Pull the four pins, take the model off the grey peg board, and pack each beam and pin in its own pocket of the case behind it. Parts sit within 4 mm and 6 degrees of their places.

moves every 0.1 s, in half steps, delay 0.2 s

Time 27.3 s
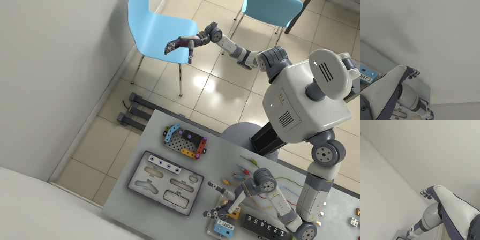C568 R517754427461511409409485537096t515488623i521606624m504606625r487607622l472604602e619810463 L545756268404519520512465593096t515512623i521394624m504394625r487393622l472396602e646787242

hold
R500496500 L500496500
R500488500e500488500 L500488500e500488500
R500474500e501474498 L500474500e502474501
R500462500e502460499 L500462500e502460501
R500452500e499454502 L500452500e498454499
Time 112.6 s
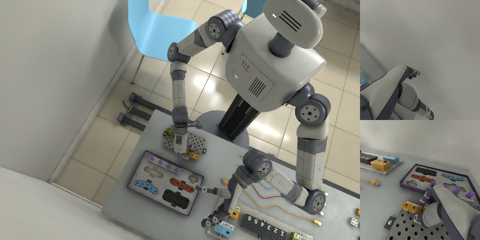C568 R535820328546587479459500409010t515528624i515564625m507543573r490540565l479539559e519773443 L533716260403519487481465592096t515512623i521394624m504394625r487393622l472396602e637747269

R500492500i501490497m500500497r500500497
R498480499m500500497r500500497l500500498
R491464495m500500497r500500497l500500498
R481448492
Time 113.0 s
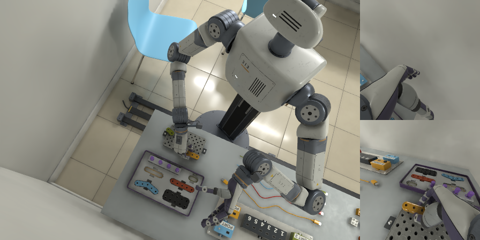C568 R535820328546587479459500409009t515529624i516564625m507543569r491540561l479539555e519773443 L533716260403519487481465592096t515512623i521394624m504394625r487393622l472396602e637747269

R461442481m500500497r499501498l500501498
R440444469
R422458459
R411470454m500501498r500501499l500501499
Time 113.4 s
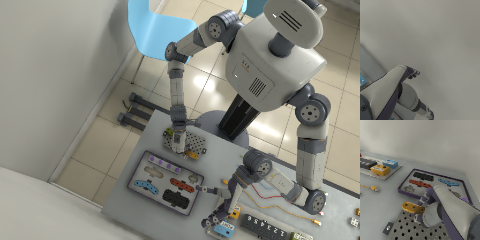C568 R530810326545587479459500409009t515529624i516564625m507543566r490540558l479540553e515771441 L533716260403519487481465592096t515512623i521394624m504394625r487393622l472396602e637747269

R407484452
R405496452
R405512452m500501499r500501499l500501499
R408528455
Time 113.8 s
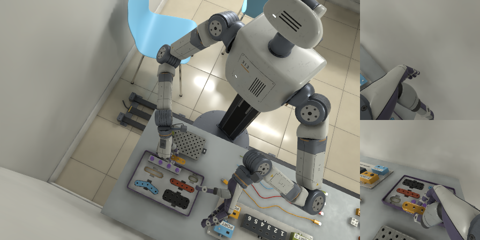C568 R513804317546587480459500409010t515529624i516564625m507544563r490541557l478541552e505767432 L533716260403519487481465592096t515512623i521394624m504394625r487393622l472396602e637747269

R421542460
R439552470
R463552482
R482542490
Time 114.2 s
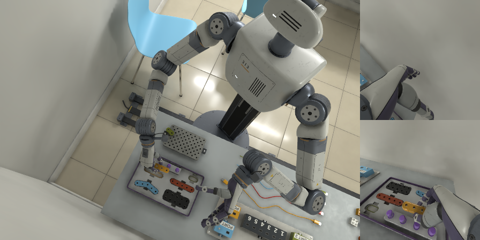C568 R497807309546586480459500409010t515529624i516564625m507545562r490542556l478542551e501763420 L533716260403519487481465592096t515512623i521394624m504394625r487393622l472396602e637747269

R495528496
hold
R500504500
hold
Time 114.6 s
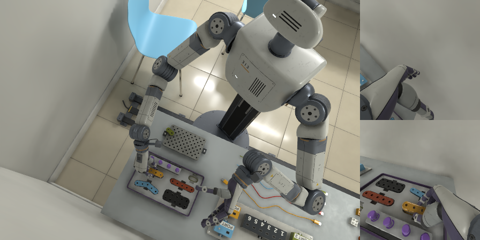C568 R490817305546586479459500409010t515529624i516564625m507545562r490542556l478542551e502764415 L533716260403519487481465592096t515512623i521394624m504394625r487393622l472396602e637747269

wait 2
R502506501499502502500
R500512503499504502500
R500514503500506500500
R499510502t501508498i501492498r500501500
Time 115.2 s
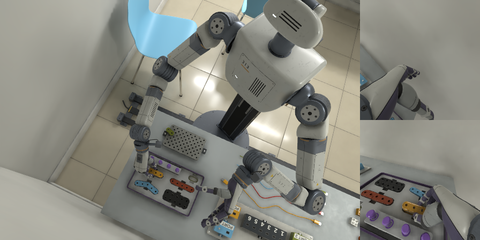C568 R490818305545587479458500409010t515529624i516564625m507545562r490542556l478542551e503764415 L533716260403519487481465592096t515512623i521394624m504394625r487393622l472396602e637747269

R500508500t500503499i500497499
R500506500t500499500i500501500r500499500
Rt500497500i500503500r500499500
R500498500
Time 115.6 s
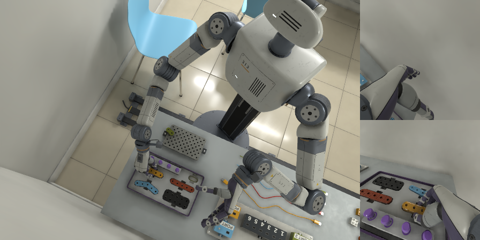C568 R490820305545587478456500410011t515529624i515564625m507545562r490543556l478542551e504765415 L533716260403519487481465592096t515512623i521394624m504394625r487393622l472396602e637747269

R500496500
R498494499
R498494499
Ri500501500m500499503r500499502l500499501
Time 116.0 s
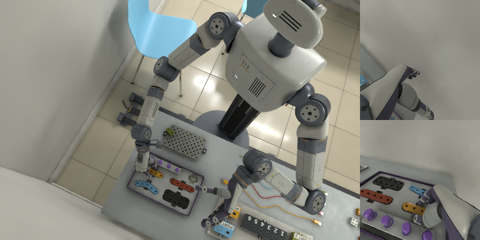C568 R490820305545587478456500410014t515527624i515567625m507545562r490542556l478542551e504765415 L533716260403519487481465592096t515512623i521394624m504394625r487393622l472396602e637747269

Rm500499506r500497503l501497503
Rt500499500r500499506l500499504
Rm499500506l500499503
R500492500m499499505r500500503l501499505
